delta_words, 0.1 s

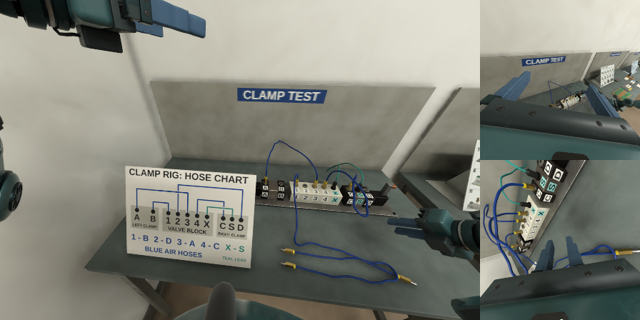R 468 439 272, -27 74 62, 62 63 -47, 24. L -102 -22 317, 66 18 73, 74 3 -67, 110. Base. Camera 580, 0 58 81, 100 0 0

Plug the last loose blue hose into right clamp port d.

R left 41 down 12 near 30 tipnear 8 cw 7 tipleft 15 L right 0 B500500500
